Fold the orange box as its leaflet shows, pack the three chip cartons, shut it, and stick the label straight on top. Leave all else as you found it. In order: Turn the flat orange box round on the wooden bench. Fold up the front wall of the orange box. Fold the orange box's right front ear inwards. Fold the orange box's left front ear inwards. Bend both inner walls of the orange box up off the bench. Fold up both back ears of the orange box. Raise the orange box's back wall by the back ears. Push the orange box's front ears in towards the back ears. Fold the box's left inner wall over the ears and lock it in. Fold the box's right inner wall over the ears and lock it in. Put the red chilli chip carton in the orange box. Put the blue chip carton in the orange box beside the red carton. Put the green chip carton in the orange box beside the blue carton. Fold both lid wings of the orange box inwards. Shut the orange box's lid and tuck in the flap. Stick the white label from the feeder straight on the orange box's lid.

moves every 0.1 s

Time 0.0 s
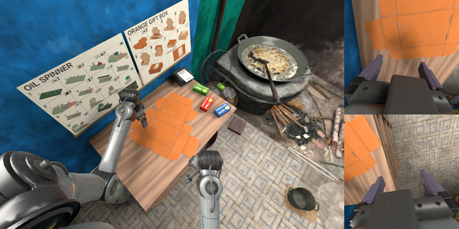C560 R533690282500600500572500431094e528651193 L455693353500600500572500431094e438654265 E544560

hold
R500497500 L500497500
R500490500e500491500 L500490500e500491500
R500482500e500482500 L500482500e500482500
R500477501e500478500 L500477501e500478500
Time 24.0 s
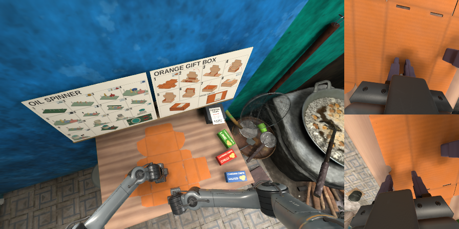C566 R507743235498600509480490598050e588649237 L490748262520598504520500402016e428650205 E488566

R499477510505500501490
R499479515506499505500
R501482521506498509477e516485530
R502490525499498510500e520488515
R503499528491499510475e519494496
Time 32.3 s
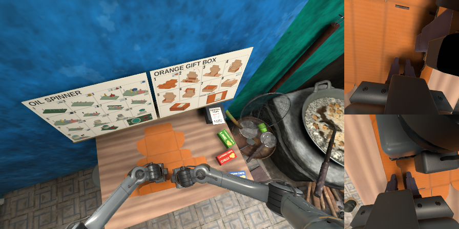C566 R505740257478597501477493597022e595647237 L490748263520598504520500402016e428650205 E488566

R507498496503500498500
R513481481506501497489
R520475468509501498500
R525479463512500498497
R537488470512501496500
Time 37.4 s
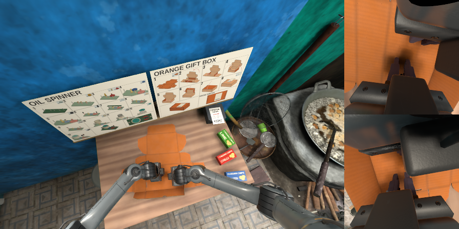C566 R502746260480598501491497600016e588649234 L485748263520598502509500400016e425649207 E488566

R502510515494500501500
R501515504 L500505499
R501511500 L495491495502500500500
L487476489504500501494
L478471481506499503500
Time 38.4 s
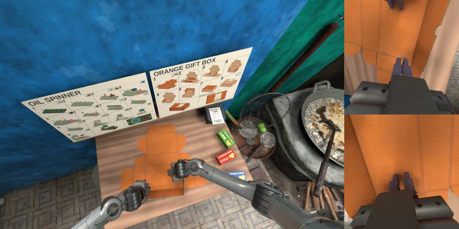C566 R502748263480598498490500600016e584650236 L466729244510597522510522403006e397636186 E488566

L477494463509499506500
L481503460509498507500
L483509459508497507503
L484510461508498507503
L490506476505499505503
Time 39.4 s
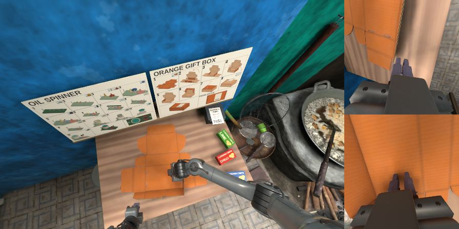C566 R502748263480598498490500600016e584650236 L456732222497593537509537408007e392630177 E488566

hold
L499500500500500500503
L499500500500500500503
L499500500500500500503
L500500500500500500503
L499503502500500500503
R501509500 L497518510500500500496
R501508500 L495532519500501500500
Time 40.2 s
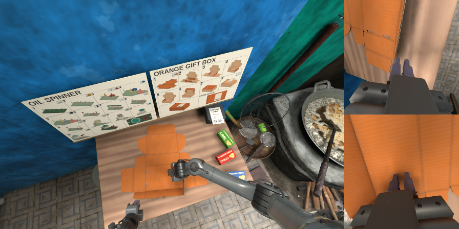C566 R502748263480598498490500600016e584650236 L455737225497593538509538408011e393631178 E488566

L493530525
L493519529500501500500
L498504533
L503501540
L516501542
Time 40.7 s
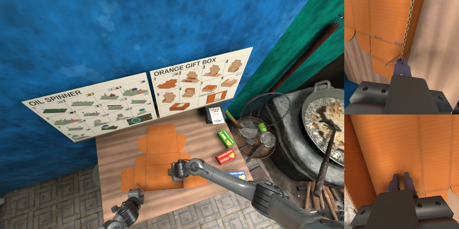C566 R502748263480598498491500600016e585650236 L455742242498593538508538408002e396635184 E488566

L529499528
L535498512
L542501502499500499500
L545505495
L540507489
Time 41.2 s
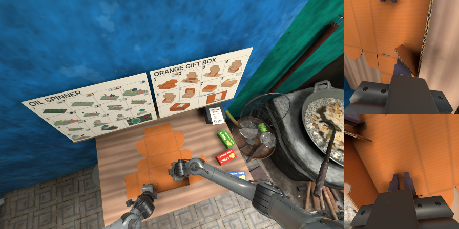C566 R503748263481598498490500600016e585650236 L473744245498593536507536407002e407643189 E488566

L528506489
L521504493
L522501498
R498505496501501502497 L520496500500498499506
R496488491508509503500 L507480497501491492500
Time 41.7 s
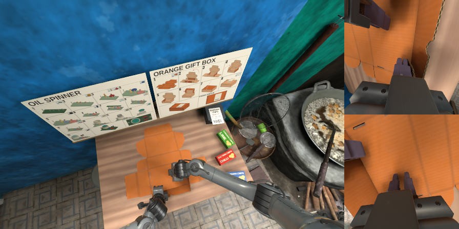C566 R503747263479598501493497600016e585650236 L485743243499593537512537408002e417647191 E488566

R494469484514517504495 L495463494502484484508e471487480
R494461480514519505500e532491496 L488461493502483483500e467482477
R497463485513518504500 L489465498503484485500
R502466489512518504500 L487470501502484485506
R512469487508521508500 L473480503499481483500
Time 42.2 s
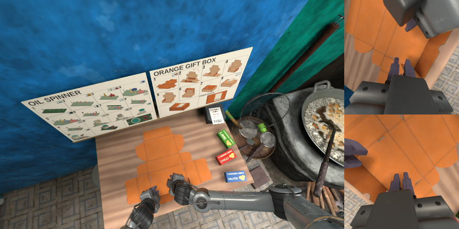C566 R502728255477592531528475593011e598646235 L479724241514590542551530419016e403639179 E488566

R525474491504525512509 L461489507496478480505
R540485498497527515500e540483488 L456495510494477479500e464468493
R548495502492526518515e554473483 L454498510493477480506
R552499506490526520500e555466485 L454500512493477480500
R550501506489526519517 L455504511492477481505
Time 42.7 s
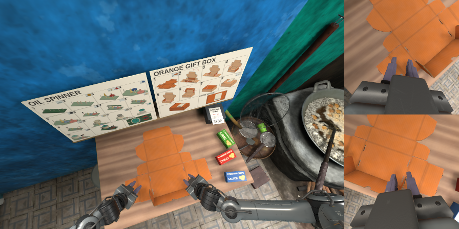C566 R525722255466587536574501568031e620635230 L454722247530586541586495449032e385622175 E488566

R545508508486525513500 L458511511488477488500
R540518510483524506504 L462520510483477495504
R535528511479523498500 L467528510479479502500
R530534510475521491505 L470533507475480506504
R528536512474521488500 L472534507474480507500
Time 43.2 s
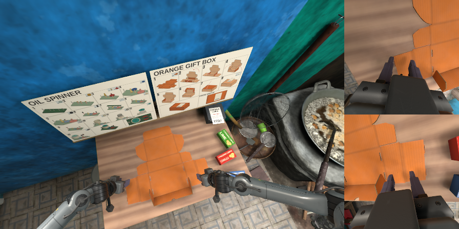C566 R545735261479597514595517525040e627628232 L434736252518597517598483493040e386626183 E488566

R525533511476519489500e473521516 L476531506476483507500
R514519505485511493500 L487518503485490504500
hold
hold
hold
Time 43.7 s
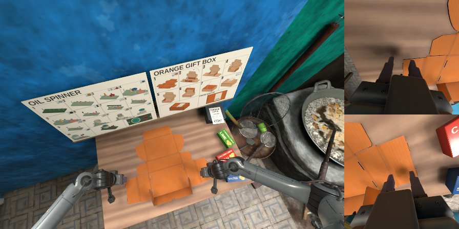C566 R550742263488599499599512508040e620633236 L429742253512599501599488508040e393633193 E488566

hold
hold
R500500500 L501501500
R500500501
L501500500
hold
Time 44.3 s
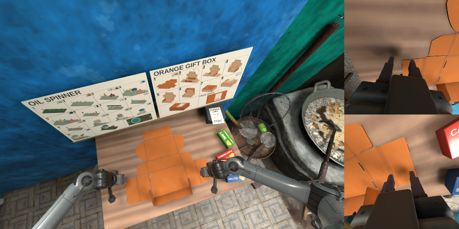C566 R550742263488599499599512508040e620633236 L430742253512599502599488508040e393633193 E488566

hold
R501501501 L501501498500499500500
R504505507500495500500 L509505486500495500500
R508509512500490500500 L518509473500491500500
R509511512500490500500 L522511467500489500500
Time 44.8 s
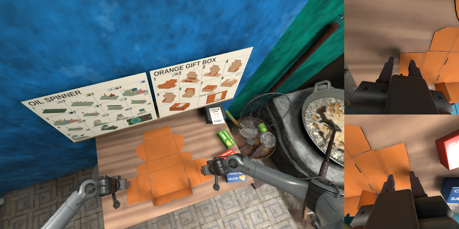C566 R553745266488599498598512518040e619634238 L435745245512599503598488518040e394634188 E488566

R507510511500491500500 L521510469500489500500e504501480
R503509508500493500500 L515510479500492500500
R500509506500495500500 L509509492
R498506502 L507505499500499500500
R495503501 L507503501
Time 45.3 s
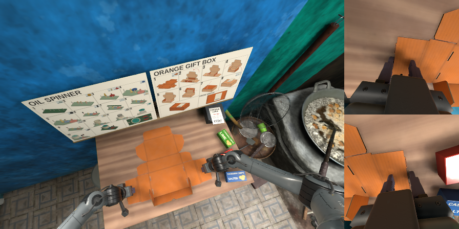C566 R554748269489599497596511527041e617635241 L441748238510599503596489527041e397635183 E488566

R493503500 L509503501
R490502499 L512501502
R489495499 L512495502
R490488498 L509487502
R488482497 L512482503
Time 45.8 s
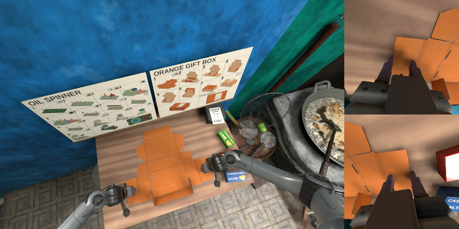C566 R553745269491600497596509527044e617635241 L443745238509600503596491528043e397635182 E488566

R485481496499500503506 L515481504501500497507
R482481495 L518481505
R480483495 L519483506
R483490495 L516491505
R488498497
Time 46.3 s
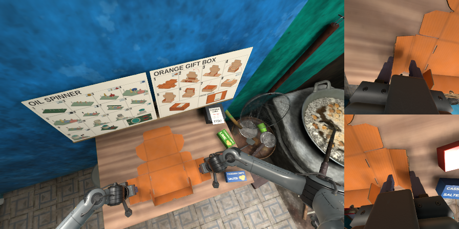C566 R548737268492600497596509527042e618634241 L447737239509600502596491528043e396635182 E488566

hold
hold
hold
hold
R505508502499500507500 L494508499502501494500
R517516505498500509500 L483516495503501491500
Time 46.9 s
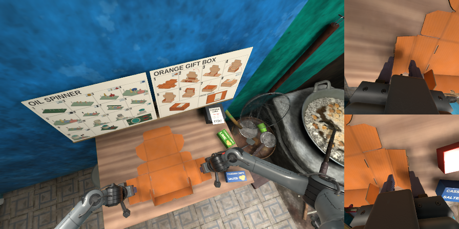C566 R551739269486599496595514527040e619633241 L444739238514599504595486527041e395634181 E488566

R516525504499500506500 L483525495
R509528502 L490528498
R499519500 L501518501
R494504499 L507504502
R490492498 L509492503
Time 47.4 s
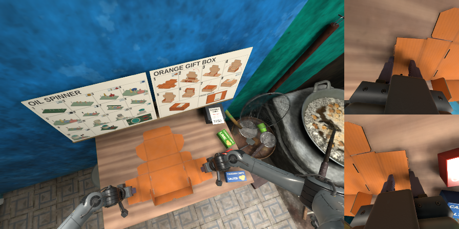C566 R553747269484599496595517527041e617634240 L443747238516599505595483527041e397635181 E488566

R490483497e505495503 L507482503
R486478496 L513477504
R482476495 L517476505e496497502
R477474493499500503500 L522474506501500497500
R475472492499500504500 L525472506501500496497
